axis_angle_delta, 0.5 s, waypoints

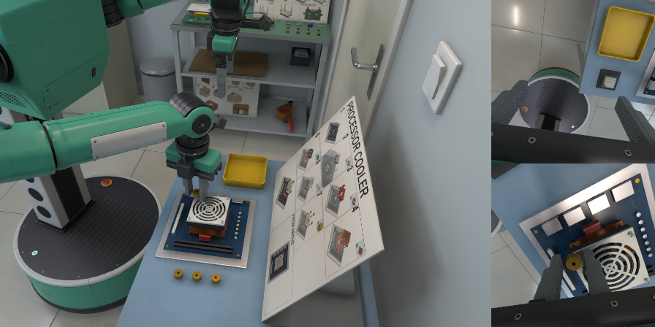R 608 -174 76, 1 -1 -100, 100 -2 1, 27. L 559 94 225, 0 0 -100, 26 -97 0, 110. Camera 909 -684 675, -26 71 -66, 93 37 4

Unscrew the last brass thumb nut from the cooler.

right position: 0.1 0.0 0.0; rotation: 0.00 0.01 1.00 47.1; gripper: 0.9
left position: 0.0 0.0 0.0
